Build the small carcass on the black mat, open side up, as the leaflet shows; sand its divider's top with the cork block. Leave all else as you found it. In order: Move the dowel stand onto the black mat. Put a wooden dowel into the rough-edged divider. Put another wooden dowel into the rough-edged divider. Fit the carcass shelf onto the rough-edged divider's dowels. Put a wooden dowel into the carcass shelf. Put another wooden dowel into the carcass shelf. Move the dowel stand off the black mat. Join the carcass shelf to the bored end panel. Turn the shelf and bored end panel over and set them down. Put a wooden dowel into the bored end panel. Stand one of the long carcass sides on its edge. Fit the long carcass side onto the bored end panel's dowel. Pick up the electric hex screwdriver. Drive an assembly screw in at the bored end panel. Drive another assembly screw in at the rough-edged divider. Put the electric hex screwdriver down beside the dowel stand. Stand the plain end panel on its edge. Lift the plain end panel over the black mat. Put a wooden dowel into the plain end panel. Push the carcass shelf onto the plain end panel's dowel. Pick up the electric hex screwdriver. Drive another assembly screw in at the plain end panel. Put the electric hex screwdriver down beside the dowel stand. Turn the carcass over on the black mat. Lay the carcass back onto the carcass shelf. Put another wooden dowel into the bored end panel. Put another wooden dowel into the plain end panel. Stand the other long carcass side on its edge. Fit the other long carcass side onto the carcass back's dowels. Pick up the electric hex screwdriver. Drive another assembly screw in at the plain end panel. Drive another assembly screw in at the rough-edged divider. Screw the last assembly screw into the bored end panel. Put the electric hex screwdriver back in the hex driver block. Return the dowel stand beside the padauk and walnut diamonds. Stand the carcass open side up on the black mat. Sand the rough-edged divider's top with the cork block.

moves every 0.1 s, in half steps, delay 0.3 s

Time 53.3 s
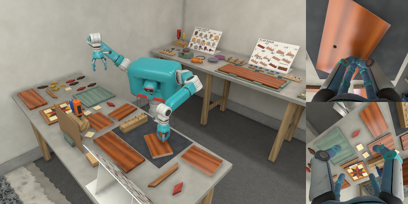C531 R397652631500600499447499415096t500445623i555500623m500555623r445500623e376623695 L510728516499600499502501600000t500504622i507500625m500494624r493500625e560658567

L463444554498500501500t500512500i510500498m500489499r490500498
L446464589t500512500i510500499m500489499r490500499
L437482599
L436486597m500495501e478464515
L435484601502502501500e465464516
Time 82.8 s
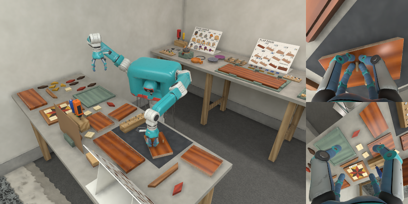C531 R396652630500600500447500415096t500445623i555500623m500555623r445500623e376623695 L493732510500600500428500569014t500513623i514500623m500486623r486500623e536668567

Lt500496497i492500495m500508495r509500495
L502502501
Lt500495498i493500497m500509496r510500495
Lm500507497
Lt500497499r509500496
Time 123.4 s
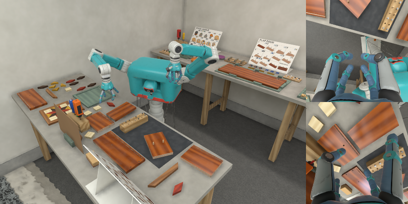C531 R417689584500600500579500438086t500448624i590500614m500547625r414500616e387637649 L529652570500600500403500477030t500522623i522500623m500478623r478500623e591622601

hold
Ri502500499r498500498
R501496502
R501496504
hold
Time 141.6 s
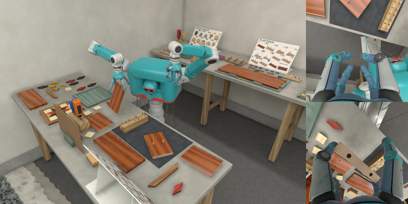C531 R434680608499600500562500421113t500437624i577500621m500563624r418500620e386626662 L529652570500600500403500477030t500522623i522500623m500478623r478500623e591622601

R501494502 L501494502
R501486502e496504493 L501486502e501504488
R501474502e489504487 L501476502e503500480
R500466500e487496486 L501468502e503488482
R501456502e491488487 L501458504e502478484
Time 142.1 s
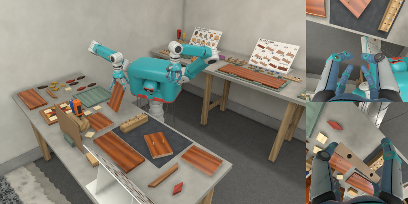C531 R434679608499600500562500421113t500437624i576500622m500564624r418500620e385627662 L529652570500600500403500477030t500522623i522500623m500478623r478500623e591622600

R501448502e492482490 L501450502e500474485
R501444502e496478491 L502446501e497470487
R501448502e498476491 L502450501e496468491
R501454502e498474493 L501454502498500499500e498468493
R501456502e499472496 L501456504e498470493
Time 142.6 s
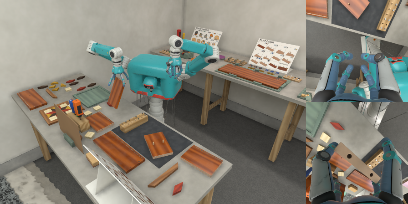C531 R434668608500600500562500421113t500438624i576500622m500564624r418500620e383623659 L529641570499600500403499477030t500522623i522500623m500478623r478500623e591616595

R501458502e499472496 L501460502e498470493
R500458500e499472496 L500462500e500468494
R500458500e499472496 L499460502e500468494
R501454502e500472494 L501456502e498468493
R501456502e499472496 L501458502e498468493
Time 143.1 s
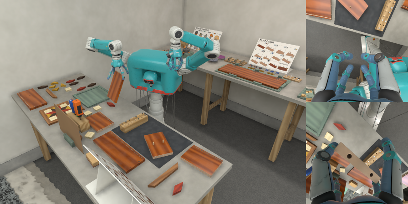C531 R434657608499600500562500421113t500438624i576500622m500564624r418500619e382616657 L529629570500600499403500477030t500522623i522500623m500478623r478500623e590607594

R502456501e499470496 L501456502e498468493
R501456502e499470496 L501456502e498466493
R501456502e499470496 L502458501e498468493
R501460502e499470496 L501460502e498468493
R500456500e500470494 L499458502e497466495
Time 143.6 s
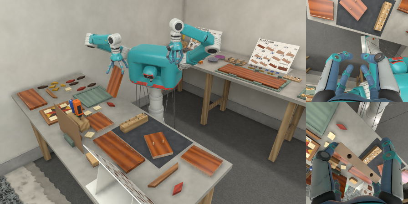C531 R434645608500600500562500421113t500438624i576500622m500564624r418500619e382608656 L529618570500600499403499477030t500522623i522500623m500478623r478500623e590598592

R499454502e500472494 L499458502e497464495
R501456502e500472494 L501458502e499462498
R501456502e500472494 L501456502e500460500
R501456502e500474492 L501458502e500460500
R501460502e498476491 L499462502e502460501
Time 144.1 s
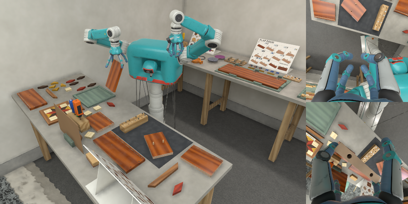C531 R434634608500600500562500421113t500438624i576500622m500564624r418500619e382600654 L529607570500600499403500477030t500522623i522500623m500478623r478500623e589588591

R501470502e498482491 L499472502e504464501
R499480502e498494491 L502482501e504478501
Re500506492
hold
hold
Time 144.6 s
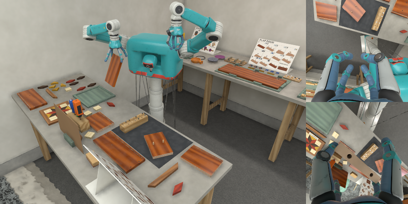C531 R434625608500600500562500421113t500438624i576500622m500564624r417500619e381595652 L528598570500600499403500478030t500522623i522500623m500478623r478500623e590579591

R501494502500500500500
hold
hold
B500500504
B500500511
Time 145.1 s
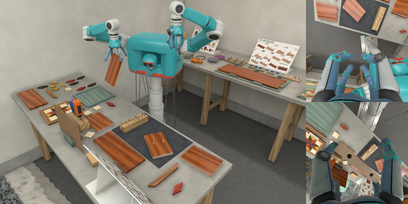C531 R434625608500600500562500421113t500438624i576500622m500564624r417500619e381596652 L529598570500600499403499477030t500522623i522500623m500478623r478500623e590579591

B500500519
B500501527
R505494503 L505496505 B500502533
R504494501 B500503538
B500504545
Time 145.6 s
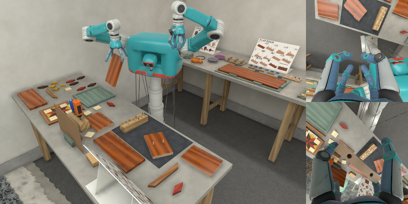C531 R437625605500600500565500424113t500438624i576500622m500564624r417500619e382596646 L533598571500600499404500473030t500522623i522500623m500478623r478500623e594579596

B500505551
B500507556
B500509560
R502496501 L501496502 B500511564
L501498502502498501500 B501513569
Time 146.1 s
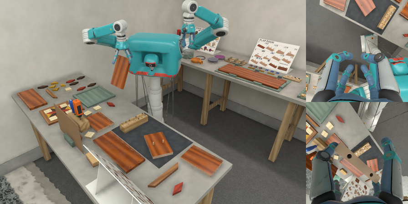C531 R450625596500600500578500437113t500437624i576500622m500564624r417500619e389596626 L551598580500600499410499456030t500522623i522500623m500478623r478500623e606579614

B502515573
L502498499500500500500 B502517573
B501520573
B501522573
B501525574
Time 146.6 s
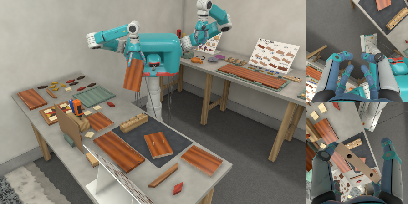C531 R473625585500600500592500461113t500437624i576500622m500564624r417500619e406596598 L575598598500600500426500433030t500522623i522500623m500478623r478500623e618579646

L501498502 B501528573
B501531571
B501533570
B501537564
B500540557
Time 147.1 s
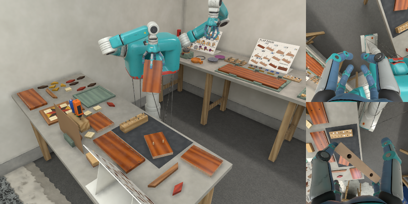C531 R503625581500600500600500492113t500438624i576500622m500564624r417500619e435596571 L595598625500600500451500413030t500522623i522500623m500478623r478500623e621579684

B500542554
B499545551
B499548548
R499496502 B498550544
B498553538
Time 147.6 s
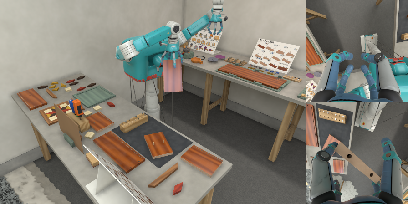C531 R531625584500600500598500522113t500438624i576500622m500564624r417500619e469596555 L606598653500600500479500402030t500522623i522500623m500478623r478500623e613579717

L498498499 B498555538
L499496502 B498557533
B499559526
B499559539
B501560541
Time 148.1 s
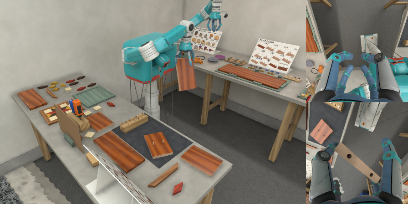C531 R547625589500600500592500539113t500438624i576500622m500564624r417500619e491596550 L609598671500600499497499400030t500522623i522500623m500478623r478500623e604579735

R498494506 B503561538
B505562525
B507564497
R498496493 B508564480
R491494496 L491496494 B510564476
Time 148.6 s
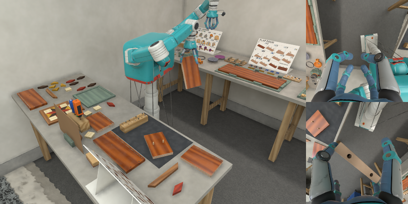C531 R558625598500600500586500552113t500438624i576500622m500564624r417500619e508596550 L607598688500600499511499401030t500522623i522500623m500478623r478500623e593579750

B514563468
B519563454
R503498497 B524562441
L502498492500502500500 B529560430
R497496497 B533559422
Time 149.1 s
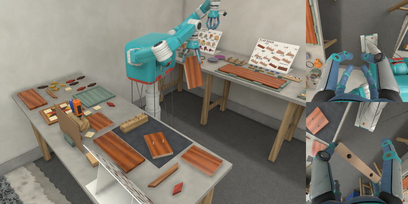C531 R559625594500600500587500550113t500438624i576500622m500564624r417500619e509596547 L611598682500600499509499400030t500522623i522500623m500478623r478500623e599579745

B536556415
L498498499 B540553409
R499498498500502500500 B544550404
B547547397
L501498498 B549544393
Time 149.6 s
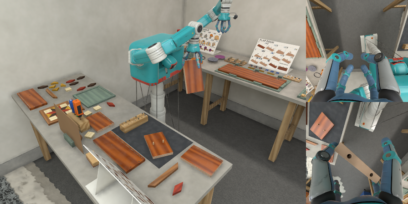C531 R556625575500600500595500532113t500438624i576500622m500564624r417500619e498596539 L624598652500600499489499401030t500522623i522500623m500478623r478500623e624579716

B550540393
R498494501 B551537392
L499498498 B549533390
B547529390
R498496501 B545525393
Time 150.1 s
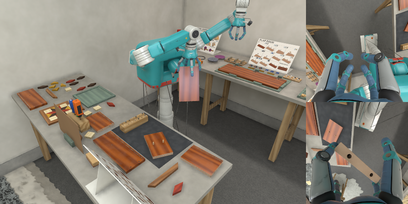C531 R546625547500600500600500504113t500438624i576500622m500564624r417500619e480596529 L633598602500600499461499408030t500522623i522500623m500478623r478500623e651579664

B543521397
B541517400
B538514405
B535510410
B532507417
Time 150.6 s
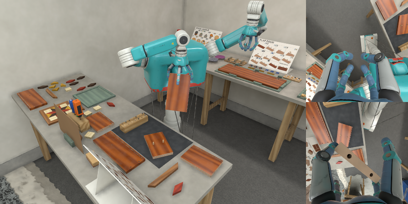C531 R529625523500600500597500474113t500438624i576500622m500564624r417500619e461596525 L628598550500600500436499423030t500522623i522500623m500478623r478500623e663579604

B530505423
B526502430
B521500438
B516498455
L500496508 B511496474
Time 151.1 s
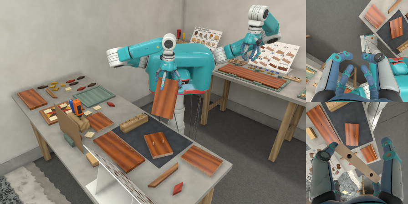C531 R513625510500600500589500454113t500438624i576500622m500564624r417500619e446596527 L615598515499600500421499439030t500522623i522500623m500478623r478500623e661579560

B506495489
R505494505498498501500 L504496509
hold
hold
L500498500
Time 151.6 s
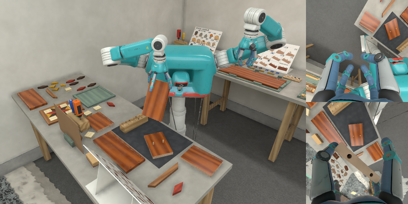C531 R505625508500600500585500447113t500438624i576500622m500564624r417500619e441596531 L607598504500600500416499446030t500522623i522500623m500478623r478500623e658579544

hold
R499494504500500500500
hold
hold
hold
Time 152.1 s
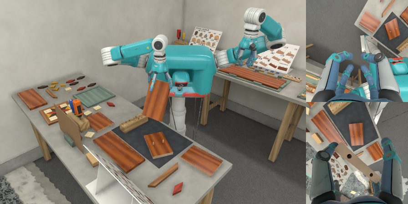C531 R505625508500600500585500447113t500438624i576500622m500564624r417500619e441596531 L607598504500600500416499446030t500522623i522500623m500478623r478500623e658579544

R510496519507488512500e518478501 L485524502496508507500t500496500i496500500m500505500r504500500e512502511 B500500500
R519498538515474522500e541456502 L466554505490518516500e525512517
R528500551521462532500e563444504 L455578507484528523500t500496500i496500500m500505500r504500500e534528513
R530510558523456537500e573444505 L445594506483532527500t500496500i495500500m500505500r504500500e536544505
R525544556525458523500e554460508 L437604504482534528500t500496500m500505500r504500500
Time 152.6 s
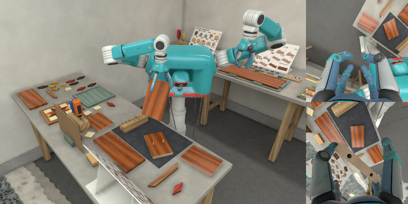C531 R506625511491599505589510456113t500438624i576500622m500564624r417500619e445591531 L603604504494600496413493452024t500519623i519500623m500481623r480500623e660580546

R515580547526462505500e518502494 L437604504482536530500t500496500i495500500m500505500r504500500
R495604526527464491500e488552474 L435602504480536530500t500496500i495500500m500506500r504500500
R484612498530466481500e468588465 L435602502480536530500t500496500i495500500m500506500r504500500
R473610470533468476500e458600470 L435604502482536528500t500496500i495500500m500506499r505500500
R465602452536472474500e462600478 L437604502482534528500t500496500i495500500m500506499r505500500
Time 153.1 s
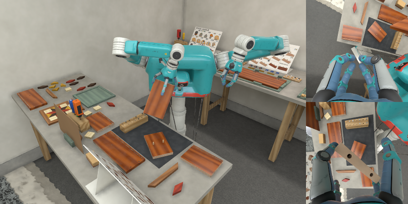C531 R511642524472594520596529498113t500438624i576500622m500564624r417500619e455589529 L586632505465593486408463485012t500513623i514500623m500488623r485500623e668592546

R463596451533476476500e471594484 L437604502482534530500t500496500i495500500m500506500r505500500
R469590459526478478500e487580488 L437604502480536530500t500496500i494500500r505500500
R483568477516486488500 L437606504480536530500t500496500i494500499r506500499
R495542495 L437604504482534528500t500495500r507500499
R501518502 L439604503482534528500t500497498i492500496m500507496r506500497
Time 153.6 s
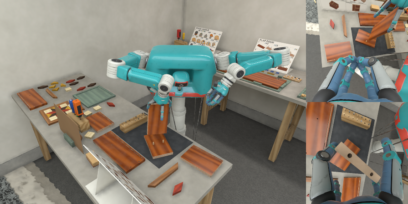C531 R503671513485589544596502528113t500438624i576500622m500564624r417500619e447615523 L568661505437577488423440523001t500508623i509500624m500494625r490500624e669607538

L439606503480534528500t500495497i490500495m500509495r508500496
L437604502480534528500t500495497i489500495r509500495
L436606500480536530500
L438606500480536530500r508500496
L439604503480534528500
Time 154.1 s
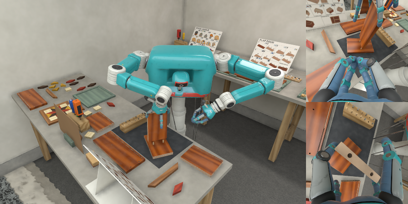C531 R502677512486588545595500530113t500438624i576500622m500564624r417500619e447619523 L550690506417555502454430555000t500507623i508500625m500494624r492500624e660638527

L450584503484528523500
L460564504487522519500i491500495
L479534503491512510500
L493510502495504503500
Lm500508496
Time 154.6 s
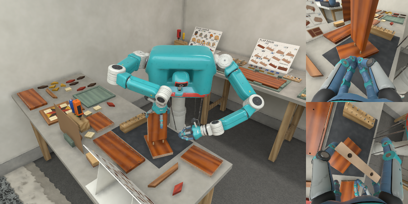C531 R502677512486588545595500530113t500438624i576500622m500564624r417500619e447619523 L534715507408535520490432573000t500506624i507500625m500494624r492500624e643677534

hold
hold
R509500498504498499500 Lm500507495r507500496
R516502494508498500500t500544495m500434484 Li492500495
R512500495
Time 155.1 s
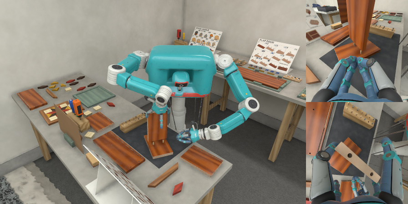C531 R502677512486588545595500530113t500438624i576500622m500564624r417500619e447619523 L533716507408534521492434574000t500506624i507500625m500494625r492500624e641679535

Lt500496497m500507496
hold
Lt500496498
R501496502 Lt500496498
hold
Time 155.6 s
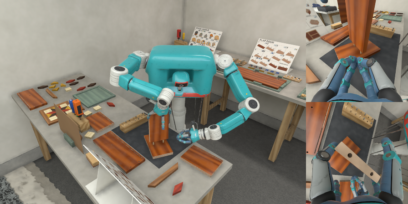C531 R504678511485586548595499531113t500438624i576500622m500564624r417500619e450620522 L533716507408534521492434574000t500506623i508500624m500494624r492500624e641679534

R502498501
R502502501
R502504501 Li493500496m500506496
R502504501501500498500
R499504502
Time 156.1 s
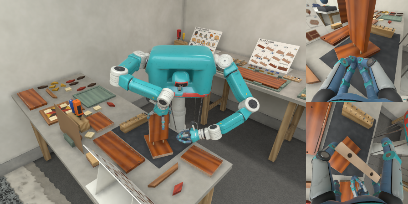C531 R504679511485586548595499531113t500438624i576500622m500564624r417500619e450621522 L533716507408534521492434574000t500506623i508500624m500494624r492500624e641679534

R499502502
R499502502
R501504502 Lr506500497
R501506502 Lt500497498m500506497
R501506502
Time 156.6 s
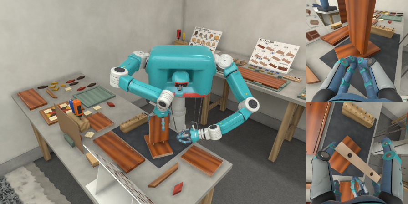C531 R504681511486586548595498531113t500438624i576500622m500564624r417500619e450622522 L533716507408534521492434574000t500506623i508500624m500494623r492500624e641679534

R499508502
R499514502
R499518502
R499520504m500435485
R497522505
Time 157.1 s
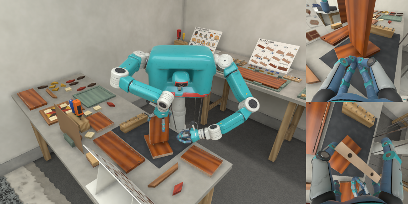C531 R505682511486586548595498531113t500437624i576500622m500564624r417500619e451623521 L533716507408534521492434574000t500507623i508500624m500494623r492500624e641679534

Rt500543496m500437486
hold
hold
R497514503
R497518503t500542496m500438487 Li494500497
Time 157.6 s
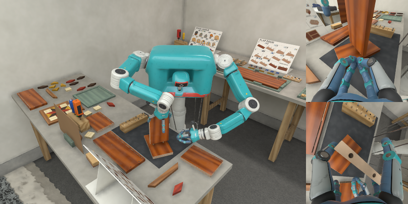C531 R505684511486586548595498531113t500437624i576500622m500563624r417500619e451624521 L533716507408534521492434574000t500507623i508500624m500494623r492500624e641679535

R497520503
R497522503 Lm500505497
hold
hold
Li494500496
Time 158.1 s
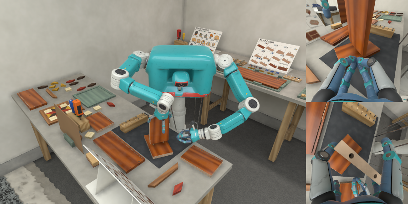C531 R505685511486586548595498531113t500437624i576500622m500564624r417500619e451625521 L533716507408534521492434574000t500507623i508500624m500494623r492500624e641679535

hold
hold
R497506503 Lr505500497
R497502503 Li494500497
R499498504 Lm500505497
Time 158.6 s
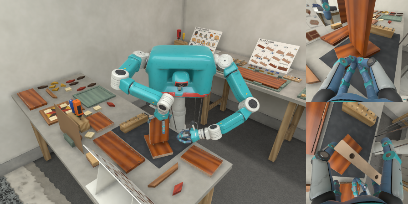C531 R505686511486586548595498531113t500437624i576500622m500563624r417500619e451625521 L533716507408534521492434574000t500507623i508500623m500494623r492500624e641679534

R499494504
R499492504
R499492502
hold
hold
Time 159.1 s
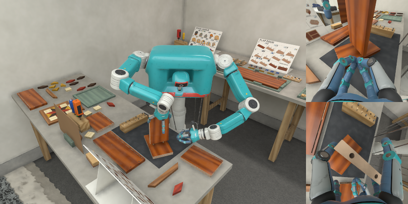C531 R504685511486586548595498531113t500437624i576500622m500563624r417500619e451625521 L533716507408534521492434574000t500507623i508500623m500494623r492500623e641679534

hold
hold
hold
R499494502
hold
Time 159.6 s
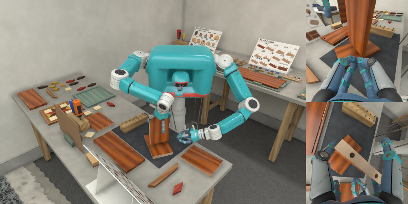C531 R504685511486586548595498531113t500437624i576500622m500563624r417500619e451625521 L533716507408534521492434574000t500507623i508500623m500494623r492500623e641679534

hold
hold
R501492502501502502500
R501490502503502503500
R501492502505502503500
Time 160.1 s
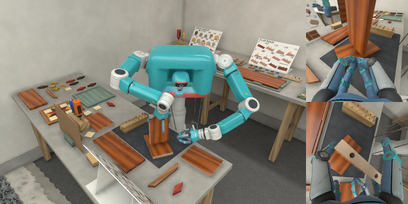C531 R504684511486586548595498531113t500437624i576500622m500563624r417500619e451625521 L533716507408534521492434574000t500507623i508500623m500494623r492500623e641679534

R501496502505502503500
R501496502504500501500 Lr505500497
hold
hold
R499498502
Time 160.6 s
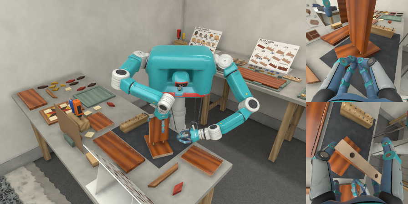C531 R505684511485584552596499529113t500437624i576500622m500563624r417500619e452625521 L533716507408534521492434574000t500507623i508500623m500494623r492500623e641679534

R499500504
R499502502 Li495500497
R499502502
R499502502
R499502502e502494499 Lm500504497
R501504502e504498499
